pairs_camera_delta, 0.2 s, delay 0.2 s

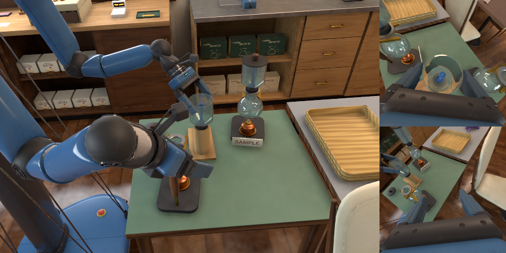R 3 70 623, 55 22 81, 69 44 -58, 80. L 39 -83 1022, 62 78 12, -56 54 -62, 94. Base. Camera 1583, -4 -77 -63

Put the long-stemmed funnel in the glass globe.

R: position x=+0 y=+0 z=+0 | L: position x=+0 y=+0 z=+0 grip=-19 | base forward=+0 left=+0 turn_left=+0.0
